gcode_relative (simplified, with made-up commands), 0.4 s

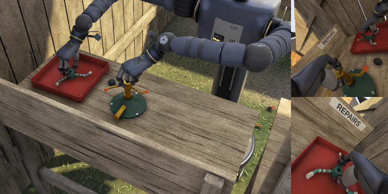R 536 -524 33, 19 3 -98, 98 -5 19, 25, tips 15 26 124, 24 66 126, 6 65 125, -10 43 56, -22 42 51. L 528 -211 126, 19 -14 -97, -76 61 -24, 26, tips 15 -25 124, 24 -66 125, 6 -66 125, -10 -43 56, -22 -41 51. Camera 1260 359 980, -59 -39 -71, -56 83 1

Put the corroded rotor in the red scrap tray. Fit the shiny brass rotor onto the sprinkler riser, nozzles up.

T1 G91 G1 X0.1 Y-0.6 Z2.5 A0.0 B-0.1 C-0.3 S28.5
T1 M100 (thumb) -2.7 -21.5 5.1
T1 M100 (index) 1.0 14.1 3.0
T1 M100 (middle) 0.1 7.4 1.7
T2 G91 G1 X0.5 Y-0.2 Z1.6 A0.0 B0.0 C0.1 S29.6
T2 M100 (thumb) -1.3 20.6 5.1
T2 M100 (index) 1.2 -9.8 2.0
T2 M100 (middle) 0.6 -11.7 3.4
